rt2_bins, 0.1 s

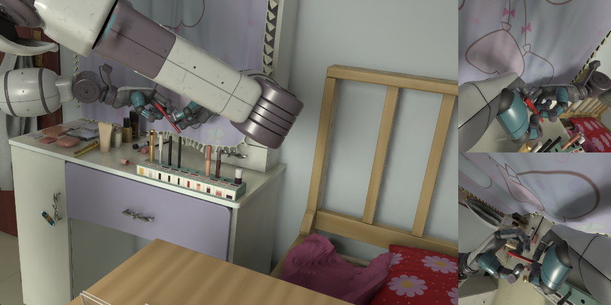R 677 -34 151, -65 64 -41, 75 44 -50, 0, tips 24 45 133, 28 68 135, 9 56 79. L 678 -17 166, 8 -87 -48, -100 -5 -8, 14, tips 24 -34 133, 26 -83 135, 9 -54 93. Base. Camera -440 -879 551, 82 46 -33, 51 -86 8

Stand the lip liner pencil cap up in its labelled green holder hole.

0 128 128 128 128 128 128 255 128 128 128 128 128 128 128 128 128 128 128 128 128 128 128 234 128 126 128 128 130 128 128 128 128 128 128 128
